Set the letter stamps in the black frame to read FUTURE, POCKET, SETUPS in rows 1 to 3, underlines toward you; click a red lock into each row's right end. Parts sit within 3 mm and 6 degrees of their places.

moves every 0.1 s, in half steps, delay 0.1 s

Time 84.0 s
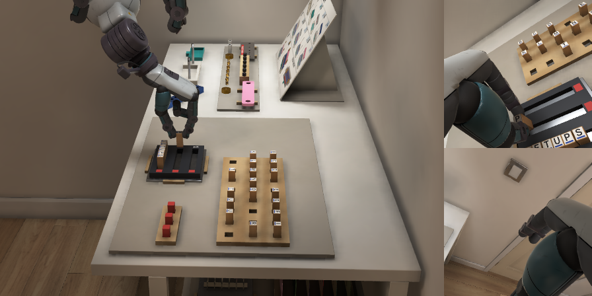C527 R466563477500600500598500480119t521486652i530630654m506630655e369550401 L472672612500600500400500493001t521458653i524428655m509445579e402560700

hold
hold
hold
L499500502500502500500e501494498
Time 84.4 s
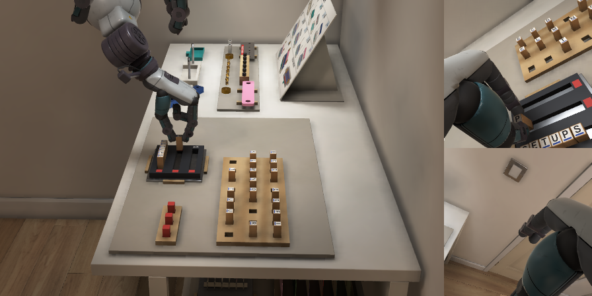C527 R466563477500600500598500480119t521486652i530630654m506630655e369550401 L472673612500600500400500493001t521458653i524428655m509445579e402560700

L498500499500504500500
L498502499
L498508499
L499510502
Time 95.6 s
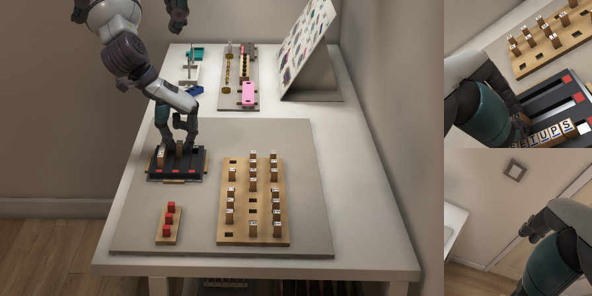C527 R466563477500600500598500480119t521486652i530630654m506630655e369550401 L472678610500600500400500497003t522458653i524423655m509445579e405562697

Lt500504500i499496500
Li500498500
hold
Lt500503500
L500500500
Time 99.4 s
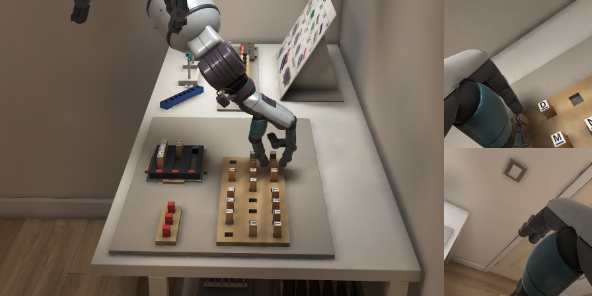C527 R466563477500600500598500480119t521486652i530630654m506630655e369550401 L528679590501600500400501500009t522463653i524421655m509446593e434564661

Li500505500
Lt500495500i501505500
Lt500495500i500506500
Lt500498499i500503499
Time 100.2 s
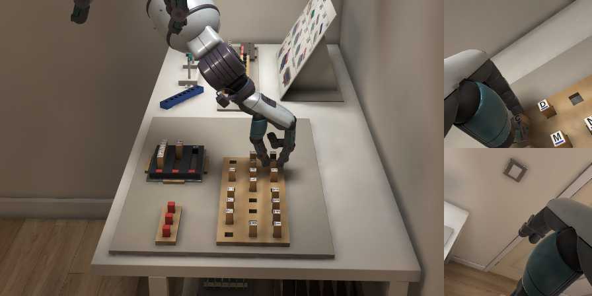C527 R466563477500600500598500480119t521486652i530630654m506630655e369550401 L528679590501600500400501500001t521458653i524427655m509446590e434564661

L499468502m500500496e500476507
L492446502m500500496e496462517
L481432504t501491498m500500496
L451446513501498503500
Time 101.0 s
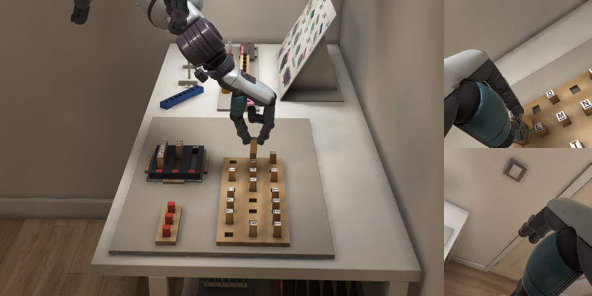C527 R466563477499600500598501480119t521486652i530630654m506630655e369550401 L511666595501600500400501498000t521457653i524427655m509446581e424555677

L382506530501494503500e448504564
L385502529m500499498e448504561
L388504529501496503500e447504558
L396516527e454510548
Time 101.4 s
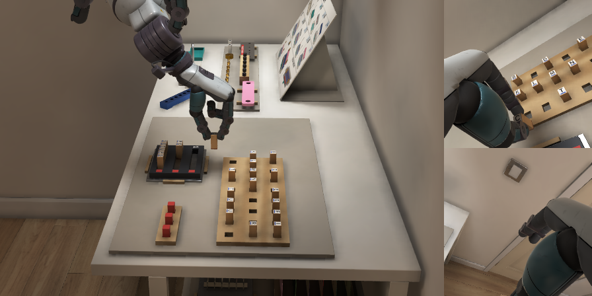C527 R466563477500600500598500480119t521486652i530630654m506630655e369551401 L487666600501600500400501495001t521457653i524427655m509445579e413556690

L414522522499498502500e461512537
L442534515
L471538507
L492528502
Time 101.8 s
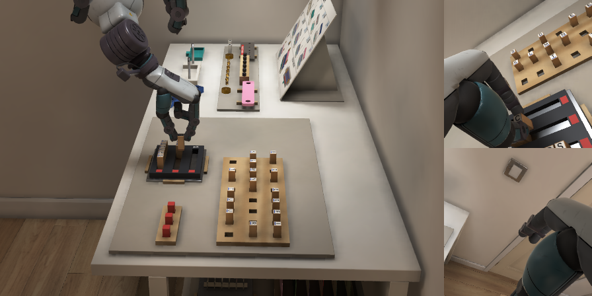C527 R466563477500600500598500480119t521486652i530630654m506630655e369550401 L472671604501600500400501493001t521457653i524427655m509444578e408559695

hold
hold
hold
L499500502
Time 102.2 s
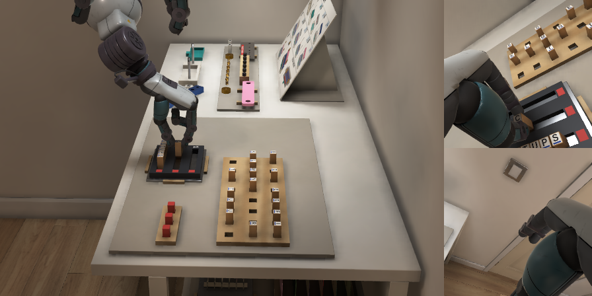C527 R466563477500600500598500480119t521486652i530630654m506630655e369550401 L472673604500600500400500493001t521457653i524427655m509444578e408560695

hold
hold
hold
L500500500500502500500
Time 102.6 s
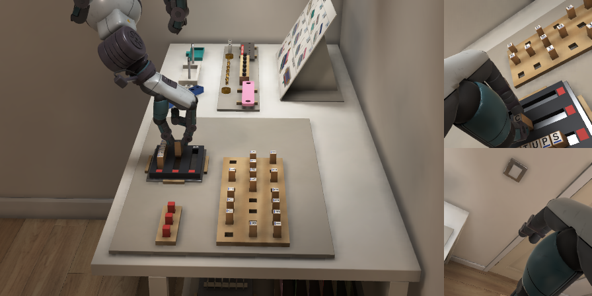C527 R466563477500600500598500480119t521486652i530630654m506630655e369550401 L471673605500600500400500494001t521457653i524427655m509444578e408560695

L500504500
L500506500
L500510500
L500510500
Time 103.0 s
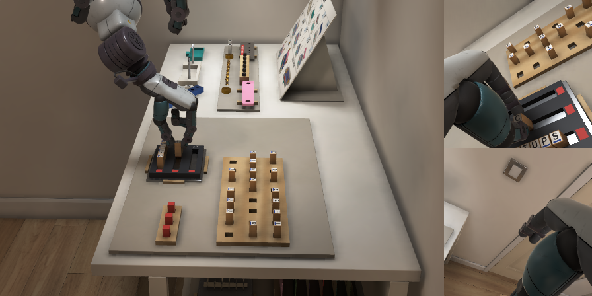C527 R466563477500600500598500480119t521486652i530630654m506630655e369550401 L471674605500600500400500494001t521457653i524427655m509444578e408560695

L499514502
L499514504
L501512506
L501510506
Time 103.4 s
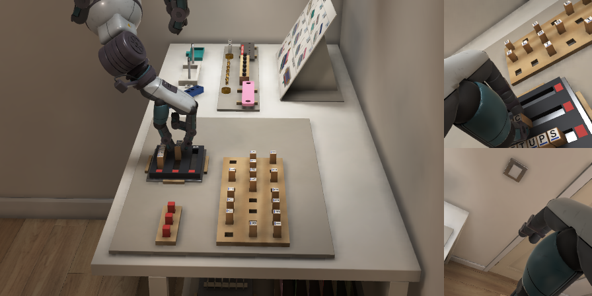C527 R466563477500600500598500480119t521486652i530630654m506630655e369550401 L471677605500600500400500494001t521457653i524427655m509444578e408562694

L499506504
L498504503
hold
L500502500
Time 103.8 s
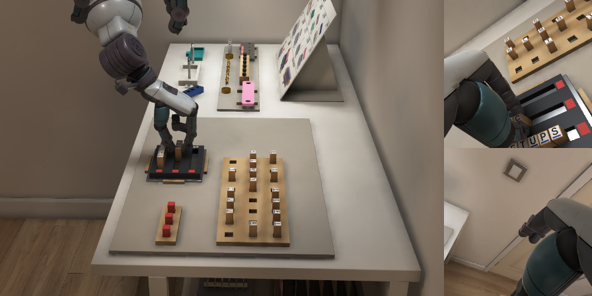C527 R466563477500600500598500480119t521486652i530630654m506630655e369550401 L471678606500600500400500494001t521457653i524427655m509444578e408562695

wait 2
Lt502493498i501507498
Lt500498499i500502499
Lt500501500i500499500
hold
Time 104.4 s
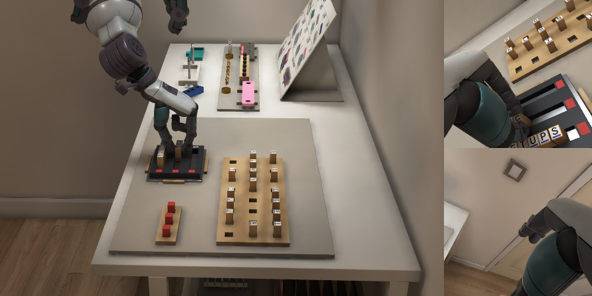C527 R466563477500600500598500480119t521486652i530630654m506630655e369550401 L471678606500600500400500494002t521458653i524426655m509444578e408562695

L502500501t500501500i500499500
Lt500501500
Lt500503500i499497500
Lt500505500i499496500
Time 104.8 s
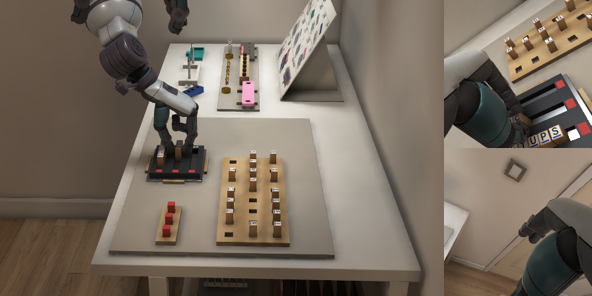C527 R466563477500600500598500480119t521486652i530630654m506630655e369550401 L472678606500600500400500494005t521460653i524425655m509444578e408562695

hold
Lt500504500
Lt500504500
L500500500
L501500498t500505501
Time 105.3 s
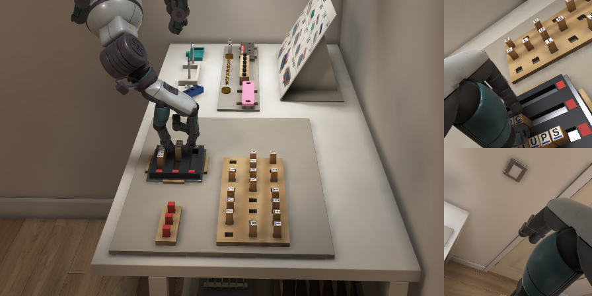C527 R466563477500600500598500480119t521486652i530630654m506630655e369550401 L472678606500600500400500494008t521461652i523421655m509444578e408562695

L503500499
L503496499
L502482501e499486502
L503464499
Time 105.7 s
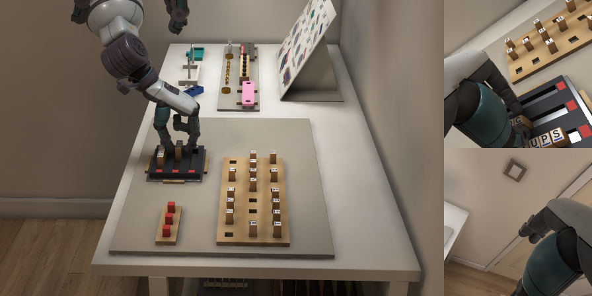C527 R466563477500600500598500480119t521486652i530630654m506630655e369551401 L472677606500600500400500494011t521464653i523421655m509444578e408561695

L517450499m500500501
L534452496t500498500m500500502
L564468494500502500500m500501509e521480483
L585490491m500501506e535484468
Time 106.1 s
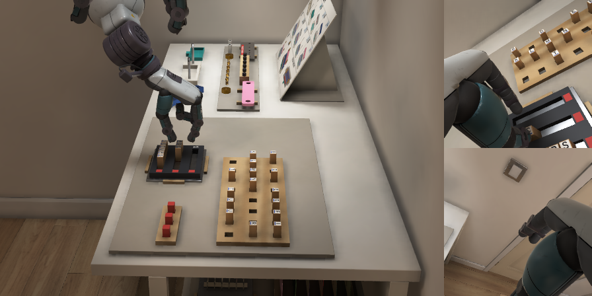C527 R466563477500600500598500480119t521486652i530630654m506630655e369550401 L475669606500600500400500494013t521466653i523421655m509444579e407558695

L600504490502504501500m500501509e545492458
L606504488500504500500m500500507e545496453
L604504487500504500500e545498450
L600504490501504498500e543498449
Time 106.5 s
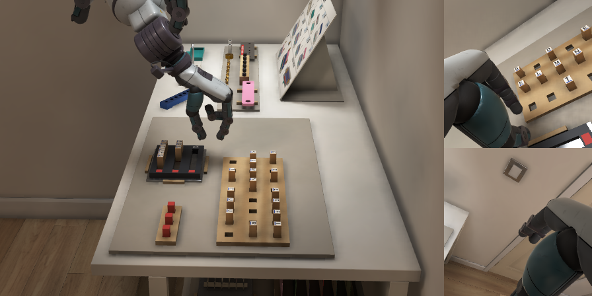C527 R466563477499600500598501480119t521486652i530630654m506630655e369550401 L497669604499600500400499497010t521464653i523421655m509446591e418555685

L590504490501504498500m500500501e539502452
L572512492e532506459
L549520494498502499500e523512469
L528526497
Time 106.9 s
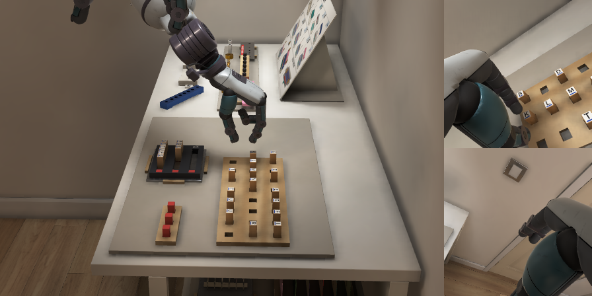C527 R466563477500600500598500480119t521486652i530630654m506630655e369550401 L513670602499600501400499499010t521464653i523421655m509446592e424556678

L511520502
L502508501
hold
hold
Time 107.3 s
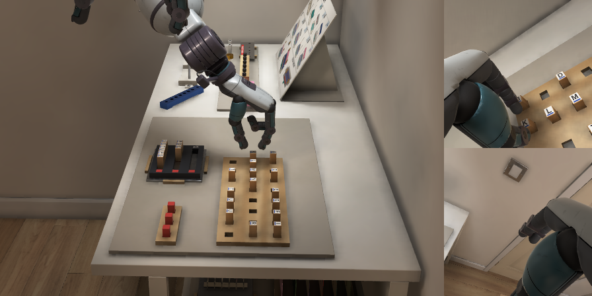C527 R466563477500600500598500480119t521486652i530630654m506630655e369550401 L517673602500600500400500500010t521464653i523421655m509446592e426558675

hold
L500516500501500498500
L500528500
L497534501
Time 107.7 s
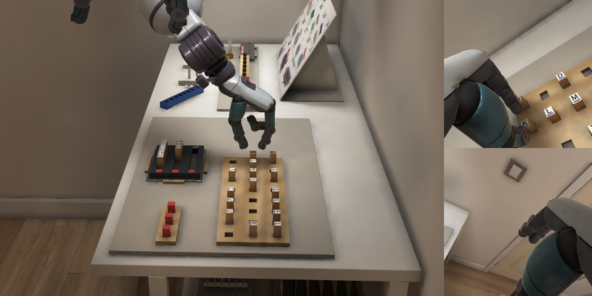C527 R466563477500600500598500480119t521486652i530630654m506630655e369550401 L516675602500600500400500500010t521464653i523421655m509446592e426560674

L500524500
hold
L498506499
L500500500
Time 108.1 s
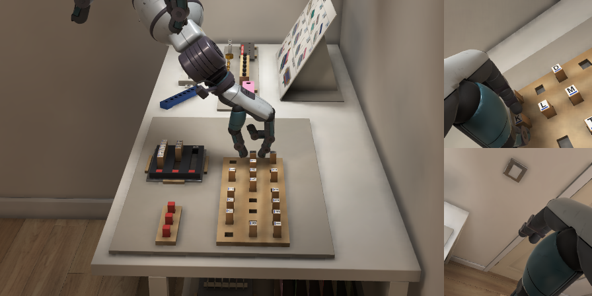C527 R466563477500600500598500480119t521486652i530630654m506630655e369550401 L516679602500600500400500500010t521464653i523421655m509446592e426562674

Lt500498500i500502500
Lt501495500i501505500
Li501505500
Lt500495500i501506500
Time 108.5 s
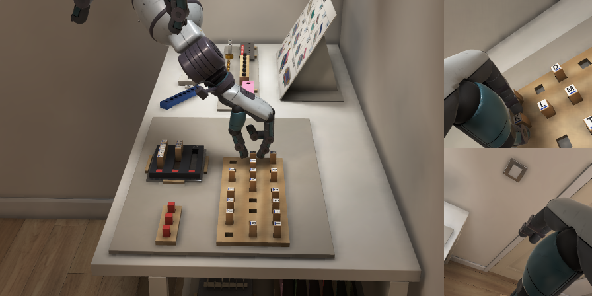C527 R466563477500600500598500480119t521486652i530630654m506630655e369550401 L516680602500600500400500500004t522460653i524425655m509446592e426562674

Lt500496500i501505500
Lt500499499i500502499
Lt500496498i500505498m500500499
Lt501492497i501508497m500500496
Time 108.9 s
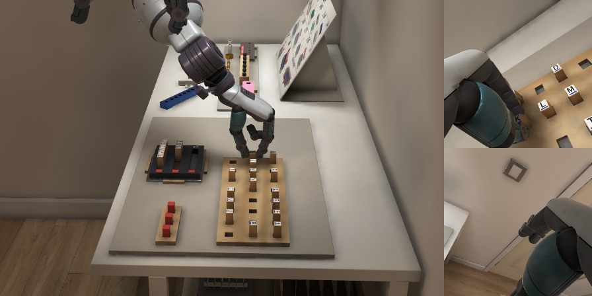C527 R466563477500600500598500480119t521486652i530630654m506630655e369550401 L516679602500600500400500500003t521459653i524427655m509446592e426562674

L500498500t501491497i502509497
L500484500m500500496
L498468499m500500496e498476506
L493446500t501492498m500500496e494464513
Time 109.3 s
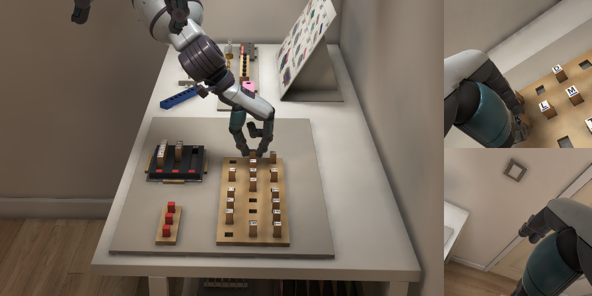C527 R466563477499600500598501480119t521486652i530630654m506630655e369550401 L516678602501600500400501500001t522458652i525428655m509446587e426561674

L481436500502498501500m500500496
L453446498
L421472496500496500500m500500496
L395492496499496502500e463498545
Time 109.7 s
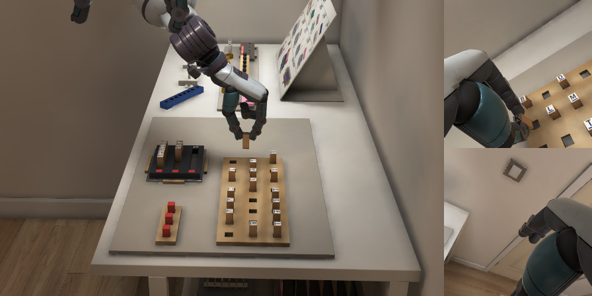C527 R466563477500600500598500480119t521486652i530630654m506630655e369550401 L510667601501600501400501499001t522458652i525428655m509446583e423555678

L387498497499494502500e464500543
L383500495m500499498e465502539
L382508494499496502500e467510536
L395510496499496502500e471512529
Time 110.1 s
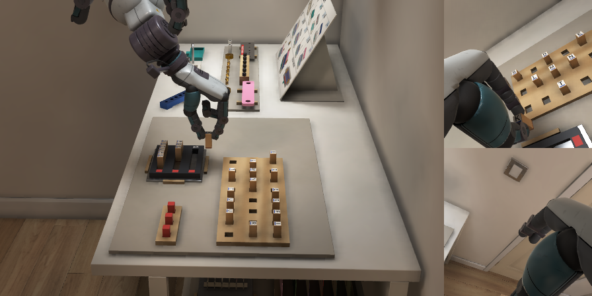C527 R466563477500600500598501480119t521486652i530630654m506630655e369550401 L484666600501600500400501495002t522458652i525428655m509445579e414556689

L411524501e480516520
L443536506
L474538507
L492524504
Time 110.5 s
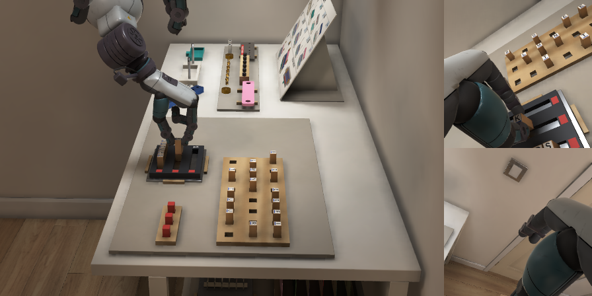C527 R466563477500600500598500480119t521486652i530630654m506630655e369551401 L472672601500600500400500494002t522458652i525428655m509445579e411559692

L496512502
hold
hold
hold
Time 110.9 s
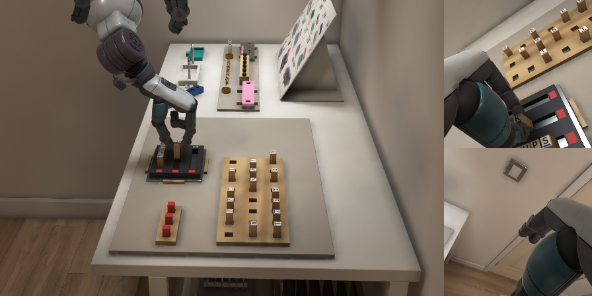C527 R466563477500600500598500480119t521486652i530630654m506630655e369551401 L471673601500600500400500494002t522458652i525428655m509445579e411560692

L503502499500498500500
L503506499
L502508501
L499510502
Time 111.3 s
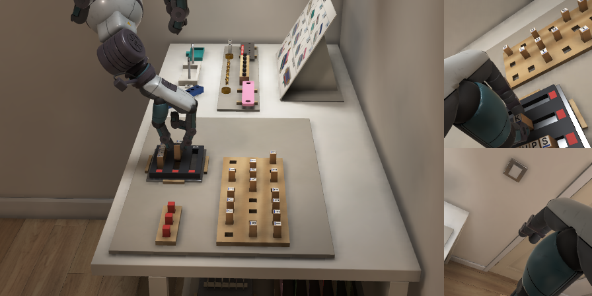C527 R466563477500600500598500480119t521486652i530630654m506630655e369551401 L471674601500600500400500493002t522458652i525428655m509445579e411560692

L499510502
L499512502
L501514503
L501514506
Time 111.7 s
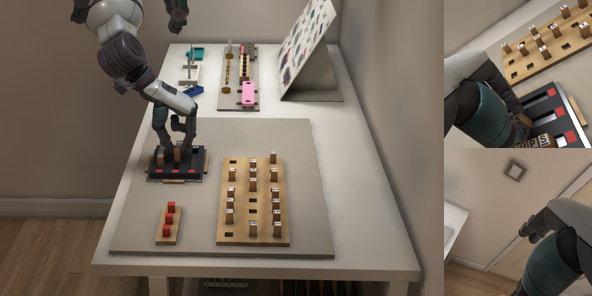C527 R466563477500600500598500480119t521486652i530630654m506630655e369551401 L471677601500600500400500493002t522458652i525428655m509445579e411562692

L501510506
L499506504
hold
hold
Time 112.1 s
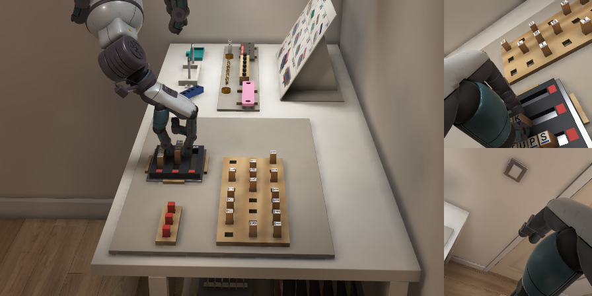C527 R466563477500600500598500480119t521486652i530630654m506630655e369551401 L471678602500600500400500493002t522458652i525428655m509445579e411562692

L500500500
hold
Lt502492498i500508498
hold
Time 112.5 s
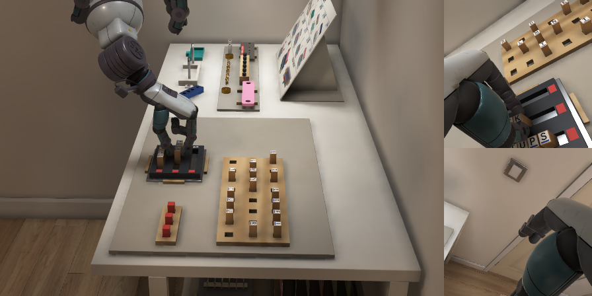C527 R466563477500600500598500480119t521486652i530630654m506630655e369551401 L471678602500600500400500493002t522458652i524428655m509445579e411562692

Lt501496499i500504499
L500500500t499500500i501500500
Lt500501500
Lt500501500i501500500
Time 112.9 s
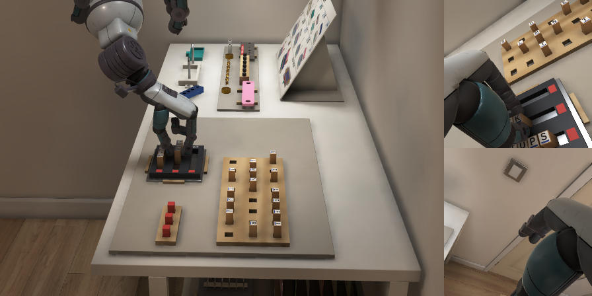C527 R466563477500600500598500480119t521486652i530630654m506630655e369551401 L471678602500600500400500493003t521459653i525426655m509445579e411562692

Lt500501500i500499500
Lt500501500
Lt500503500i499497499
hold
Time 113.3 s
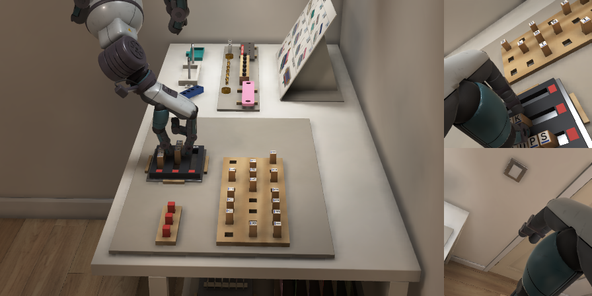C527 R466563477500600500598500480119t521486652i530630654m506630655e369551401 L471678602500600500400500493005t521460653i525425655m509445579e411562692

Lt500503500i500499500
L500500500t500503500
Lt500504500
L503500499
L504500501
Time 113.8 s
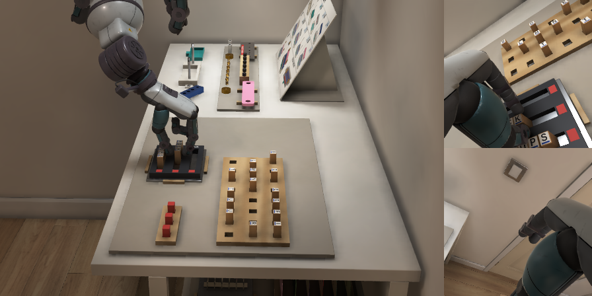C527 R466563477500600500598500480119t521486652i530630654m506630655e369551401 L472678602500600500400500493007t522461652i525424655m509445579e411562692

hold
L502488501e500488500
L502468501e495482504
L511450491i500499500m500500501e499474502
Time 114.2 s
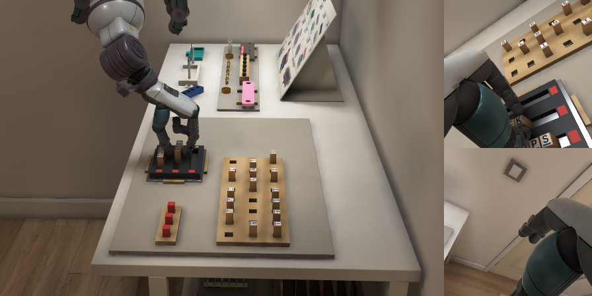C527 R466563477500600500598500480119t521486652i530630654m506630655e369551401 L472677602500600500400500493009t521464652i525424655m509445579e411562692

L522450474t500499501i499498500m500501506e515478488
L545462453i499497500m500500507e539484463
L566482433m500500507e558492438
L580496419501502498500m500500503e567498420
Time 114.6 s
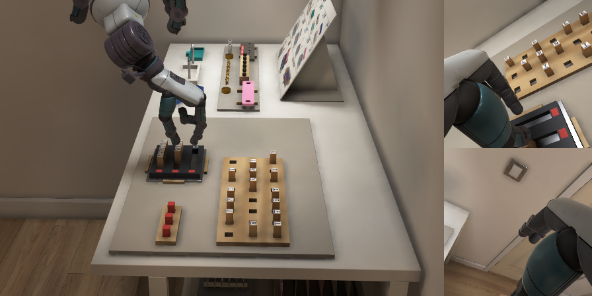C527 R466563477500600500598500480119t521486652i530630654m506630655e369551401 L480668594500600500400500493010t521464653i524421655m509445586e417557686

L582502413501504498500m499500503e570502412
L580504411500504500500m499500503e565506409
L582502413500504500500e559506410
L584498412501504498500m500500503e553504408
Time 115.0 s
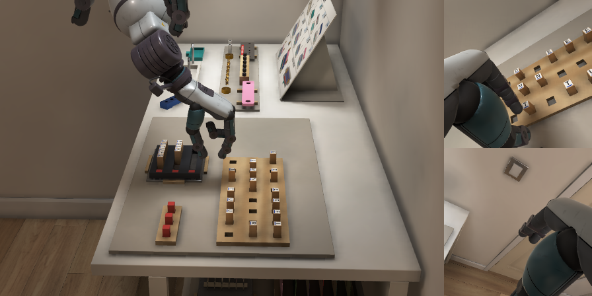C527 R466563477500600500598500480119t521486652i530630654m506630655e369550401 L497668576499600500400499496010t521463653i524421655m508445590e430557668

L581506414501504498500e548510405
L582506413498504499500m500500502e544512404
L584500412498504499500m500500502e538512403
L576506418e533516407
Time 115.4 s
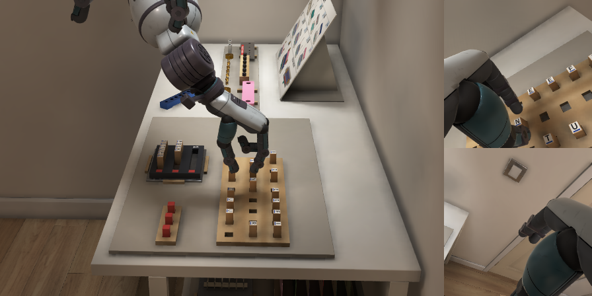C527 R466563477500600500598500480119t521486652i530630654m506630655e369550401 L514669559499600500400499498010t521463653i524421655m508445592e440559648

L566506429499504497500e526518414
L552512446e518520433
L535524465e510524452
L515530484
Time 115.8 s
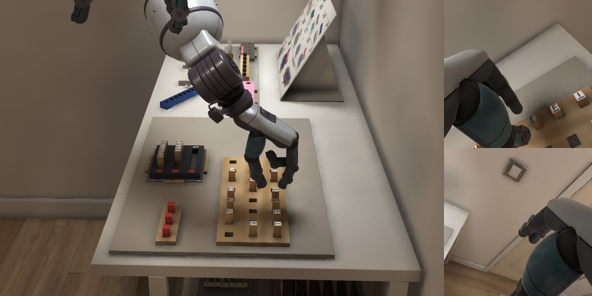C527 R466563477500600500598500480119t521486652i530630654m506630655e369550401 L526671547499600500400499500010t521463653i524421655m508445593e444563633

L505518496
hold
hold
hold
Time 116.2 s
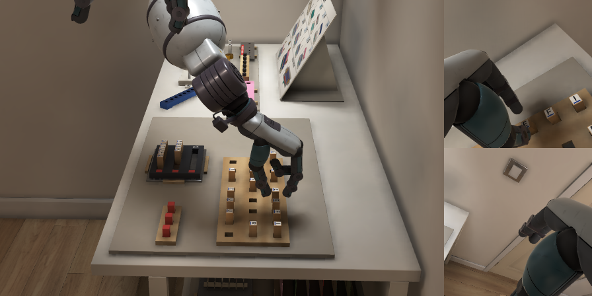C527 R466563477500600500598500480119t521486652i530630654m506630655e369550401 L526673546500600500400500500010t521463653i524421655m508445593e444564632

hold
hold
L500516500
L500528500
L500534500
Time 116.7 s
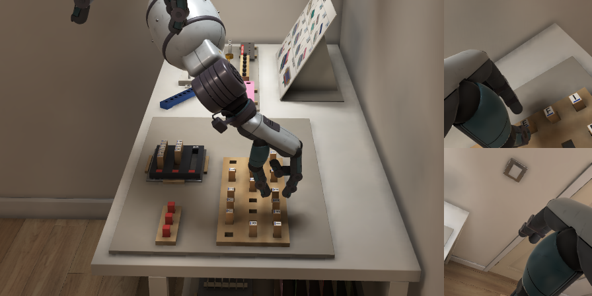C527 R466563477500600500598500480119t521486652i530630654m506630655e369550401 L526675546500600500400500500010t521463653i524421655m508445593e444566631

L502524501
L500512500
L498506499
hold
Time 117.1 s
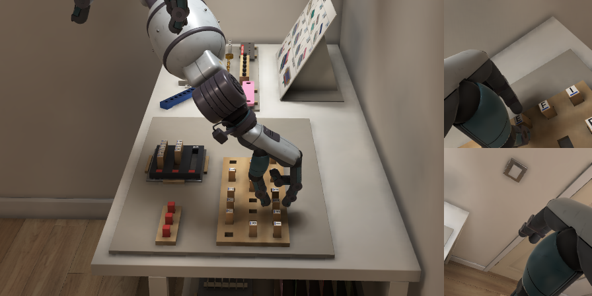C527 R466563477500600500598500480119t521486652i530630654m506630655e369550401 L526680546500600500400500500010t521463653i524421655m508445593e444569630

Lt500498500i500502500
Lt500495500i500505500
Lt500495500
Lt500495500i501505500
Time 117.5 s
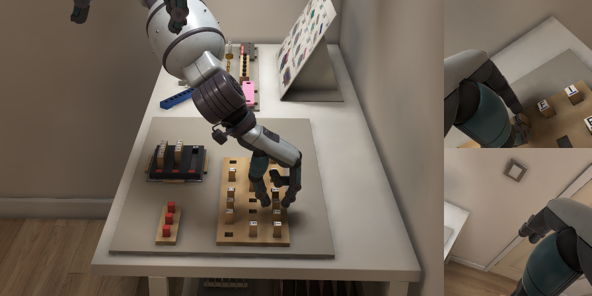C527 R466563477500600500598500480119t521486652i530630654m506630655e369550401 L526680546500600500400500500007t521461653i524423655m508445593e444569630

Lt500496500i501505500
Lt500499499i500502499
Lt500496498i500505498m500500498
Lt501492497i501508497m500501496
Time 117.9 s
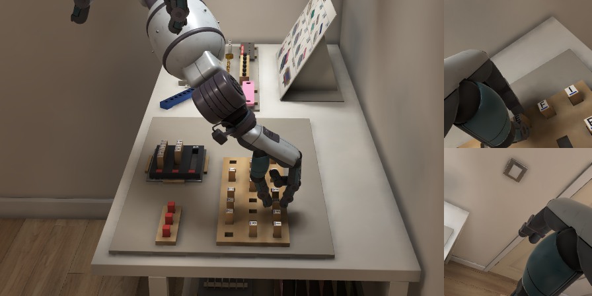C527 R466563477500600500598500480119t521486652i530630654m506630655e369550401 L526679546500600500400500500002t521459654i524426655m508445593e444569630

L500498500t501491498
L500486500i501508498m500500496
L500470500m500500496e502476504
L498450503m500500496e502462511
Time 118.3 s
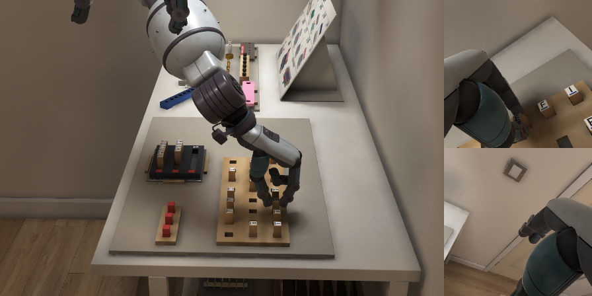C527 R466563477500600500598500480119t521486652i530630654m506630655e369550401 L526679546500600500400500500001t521457653i524427655m508446589e444568631

L492438509502500501500m500500496
L471448529
L451466549502498501500m500500496
L432486567e478478584
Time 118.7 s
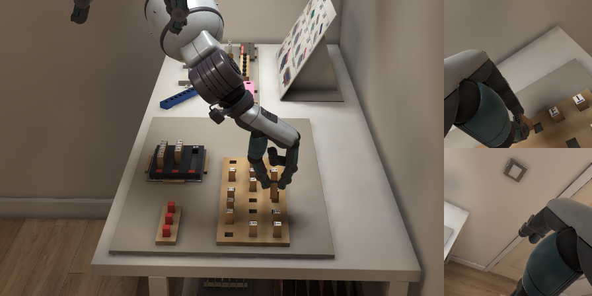C527 R466563476500600500598500480119t521486652i530630654m506630655e369550401 L522667550500600501400500500001t521458653i524427655m508446583e442560640

L423494574500498500500m500500497e472482589
L419500579500496500500m500499497e467488591
L418502577499496502500e460492589
L418500577499496502500e457492587
